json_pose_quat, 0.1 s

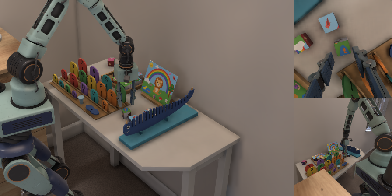R 458 -9 86, -1 1 -100, -99 13 1, 44. Base. Camera -292 -1671 1312, 38 74 -55, 89 -45 1
{"arm": {"position": [0.458, -0.009, 0.086], "rotation": [0.001, 0.658, -0.753, -0.007], "gripper": 0.044}, "base": [0.000, 0.000, 0.000]}

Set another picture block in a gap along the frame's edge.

{"arm": {"position": [0.457, -0.012, 0.079], "rotation": [0.002, 0.658, -0.753, -0.004]}}
